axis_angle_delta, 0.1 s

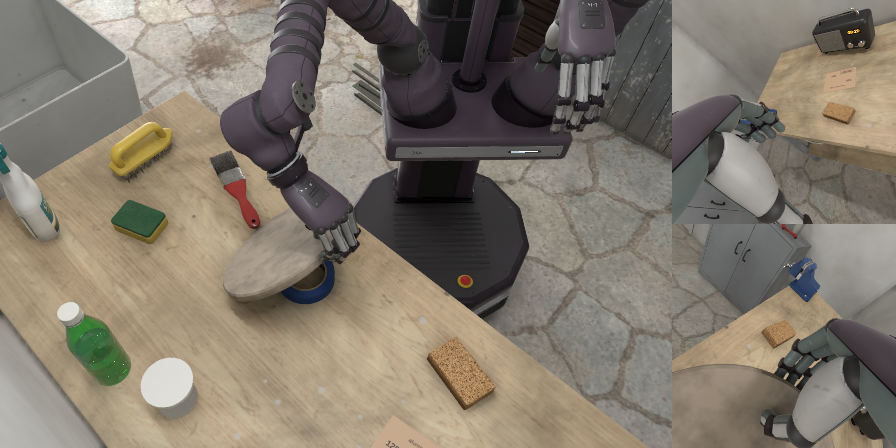R 602 -363 173, 4 6 -100, 57 82 7, 29, tips 15 17 139, 21 61 141, 4 61 141, -13 66 136, -27 57 121. L 489 -27 388, 0 0 -100, -100 0 0, 114, tips 15 24 137, 21 -109 141, 4 -109 141, -13 -110 136, -28 -111 118. Camera 1171 -360 994, -59 1 -81, 1 100 0

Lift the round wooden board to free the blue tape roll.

right position: -0.9 -1.2 1.4; rotation: 0.85 -0.53 0.00 5.6; gripper: 1.4; thumb: 0.1 0.6 0.0; index: -0.1 -0.7 -0.3; middle: 0.0 -0.4 -0.2; ring: 0.0 -0.1 0.0; little: 0.0 0.0 0.0
left position: 0.6 -1.9 -1.8; rotation: -0.77 0.10 -0.63 3.2
